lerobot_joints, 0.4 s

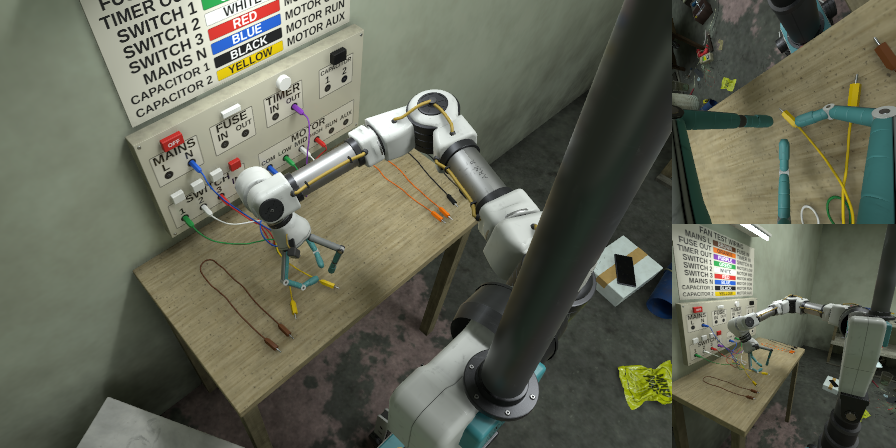R joints 97 26 -103 104 113 -98 44, 437 -99 29, -46 -23 -85, 71 47 -52, 33, tips 0 -23 168, 20 11 167, -19 12 168. Torso joints 288. Base. Camera -17 295 1036, 44 -41 -80, -66 -75 1
{"j1.pos": 97.2, "j2.pos": 26.2, "j3.pos": -103.1, "j4.pos": 104.2, "j5.pos": 112.8, "j6.pos": -98.0, "j7.pos": 44.3, "grip.pos": 19, "thumb_x.pos": 0.0, "thumb_y.pos": -22.6, "thumb_z.pos": 167.7, "index_x.pos": 19.9, "index_y.pos": 11.4, "index_z.pos": 167.4, "middle_x.pos": -19.4, "middle_y.pos": 11.5, "middle_z.pos": 167.8, "t1.pos": 288.1, "forward.pos": 0.0, "left.pos": 0.0, "turn_left.pos": 0.0}

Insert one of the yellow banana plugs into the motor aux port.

{"j1.pos": 96.3, "j2.pos": 24.9, "j3.pos": -104.2, "j4.pos": 102.6, "j5.pos": 111.6, "j6.pos": -97.0, "j7.pos": 48.7, "grip.pos": 19, "thumb_x.pos": 0.0, "thumb_y.pos": -22.5, "thumb_z.pos": 167.8, "index_x.pos": 19.8, "index_y.pos": 11.2, "index_z.pos": 167.5, "middle_x.pos": -19.3, "middle_y.pos": 11.5, "middle_z.pos": 167.8, "t1.pos": 288.1, "forward.pos": 0.0, "left.pos": -0.1, "turn_left.pos": 0.0}
